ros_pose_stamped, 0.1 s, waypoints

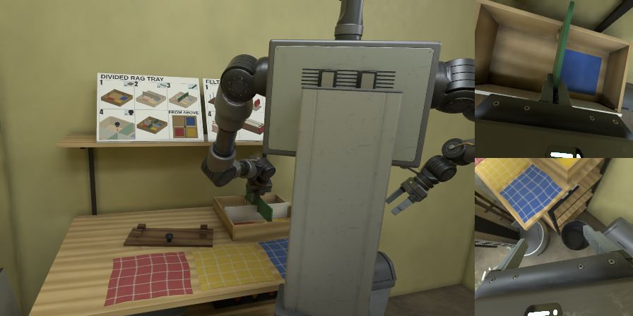R 425 -256 207, 2 65 -76, 100 -3 0, 110. L 619 296 93, 43 25 -87, 51 -86 1, 5. Base. Camera -790 65 614, 95 22 -22, 23 -97 4
right_pose: {position: {x: 0.4248, y: -0.2565, z: 0.2073}, orientation: {x: -0.674, y: -0.654, z: -0.247, w: 0.240}}
right_gripper: {position: 0.1100}
left_pose: {position: {x: 0.6194, y: 0.2960, z: 0.0925}, orientation: {x: -0.931, y: -0.257, z: -0.249, w: 0.065}}
left_gripper: {position: 0.0054}
base: {forward: 0.0000, left: 0.0000, turn_left: 0.000}

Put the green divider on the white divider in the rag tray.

right_pose: {position: {x: 0.4241, y: -0.2565, z: 0.2078}, orientation: {x: -0.670, y: -0.658, z: -0.249, w: 0.239}}
left_pose: {position: {x: 0.6196, y: 0.2959, z: 0.0804}, orientation: {x: -0.930, y: -0.264, z: -0.248, w: 0.067}}
left_gripper: {position: 0.0005}
